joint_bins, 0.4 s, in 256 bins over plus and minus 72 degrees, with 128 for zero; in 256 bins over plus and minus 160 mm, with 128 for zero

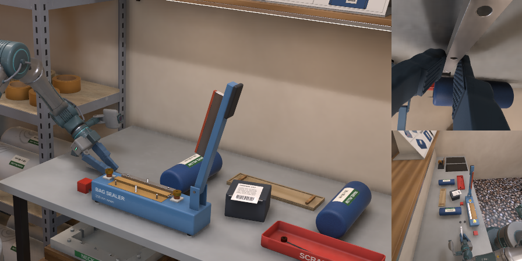R joints 3 44 93 -59 64 144, 604 -225 24, -9 -77 -63, 96 -25 17, 15. Torso joints 19. Base. Camera -1102 -1032 854, 90 28 -34, 31 -95 4

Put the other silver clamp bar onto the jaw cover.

133 113 137 127 128 121 0 128 128 128 128
